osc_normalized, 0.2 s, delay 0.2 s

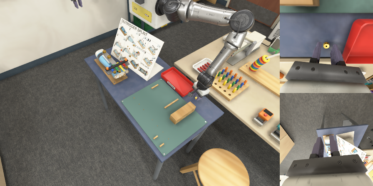R 380 -360 341, 0 0 -100, -100 -1 0, 20. L 114 612 22, 0 0 -100, -25 -97 0, 30. Base. Camera 817 871 927, -38 -46 -80, -77 64 -1

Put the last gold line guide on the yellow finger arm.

[0.000, 0.000, 0.000, 0.000, 0.000, 0.000, 0.57, 0.000, -0.001, -0.021, 0.000, 0.000, 0.000, 0.37, 0.000, 0.000, 0.000]
